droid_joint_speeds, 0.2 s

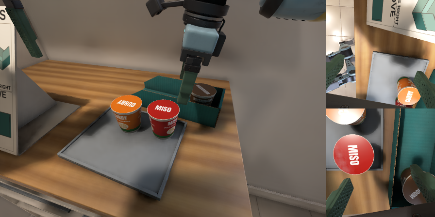R joints 156 17 -92 81 118 -92 -19, 533 -28 1004, 5 14 -99, 100 -9 4, 91. L joints 169 48 -92 96 123 -115 -57, 450 275 1083, 0 0 -100, 93 -37 0, 110. Torso joints 247. Base. Head 3 38. Camera 248 4 1160, 79 4 -62, 5 -100 0

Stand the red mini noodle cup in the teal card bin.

[-0.15, 0.02, 0.37, 0.51, -0.21, 0.21, 1.47, 0.17, 0.00, 0.00, 0.00, 0.01, 0.00, 0.01, 0.00, 0.00, 0.003, 0.000, 0.000, 0.00, 0.00, 0.00]
